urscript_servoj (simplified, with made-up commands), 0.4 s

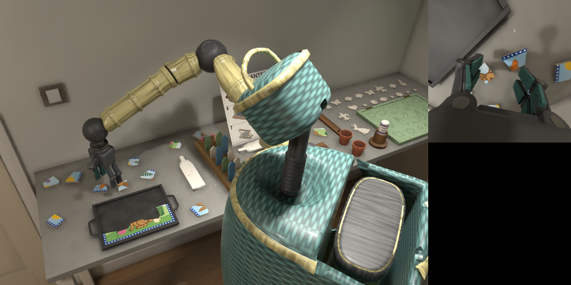R joints 112 30 56 98 108 66 -29, 770 -97 66, -1 0 -100, 100 -6 -1, 73. Torso joints 638. Base. Camera -81 582 1057, 38 -68 -63, -87 -48 -1
servoj([1.9578, 0.5249, 0.9738, 1.7082, 1.8803, 1.1549, -0.4991])
rq_move(89)
set_torso([0.638])
set_base([0.000, 0.000, 0.0000])

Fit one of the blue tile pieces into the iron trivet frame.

servoj([1.8775, 0.5022, 1.0149, 1.4375, 1.9050, 1.2246, -0.9744])
set_base([0.000, 0.000, -0.0001])
